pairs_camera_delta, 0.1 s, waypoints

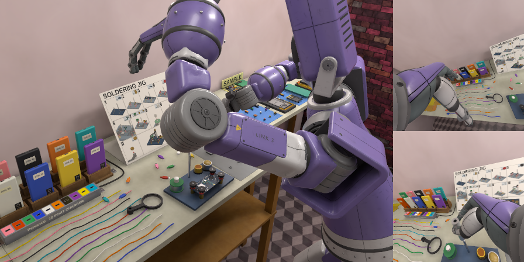R -19 2 1280, -55 83 -9, -69 -39 61, 5, tips 15 33 124, 16 61 125, 7 45 63, -10 43 56. L -88 -148 886, -3 85 52, 94 20 -27, 96, tips 15 12 123, 21 -106 124, 4 -106 125, -13 -107 122. Base. Camera 877, 3 -85 -52

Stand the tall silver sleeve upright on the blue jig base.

R: position x=+1 y=+5 z=+3 rotation rx=+0.5 ry=+0.0 rz=+0.1 grip=-5 thumb thumb_x=+2 thumb_y=+13 thumb_z=-4 index index_x=+1 index_y=-12 index_z=-4 middle middle_x=+0 middle_y=-1 middle_z=+1 ring ring_x=+0 ring_y=+0 ring_z=+0 | L: position x=+0 y=+0 z=+0 rotation rx=-0.1 ry=+0.0 rz=-0.1 | base forward=+0 left=+0 turn_left=+0.0
